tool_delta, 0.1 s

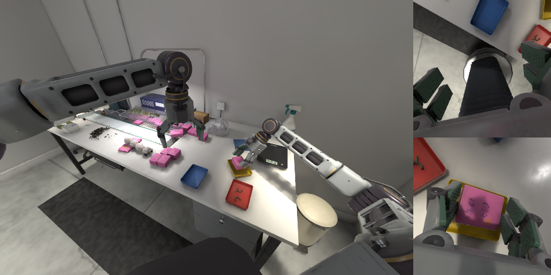R 181 511 548, -54 84 -4, -21 -9 97, 71. L -84 280 395, 0 100 0, 94 0 33, 112. Camera 1351, 0 56 83, 100 0 0

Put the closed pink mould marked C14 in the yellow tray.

R498501500500500500485 L500500500500500500500
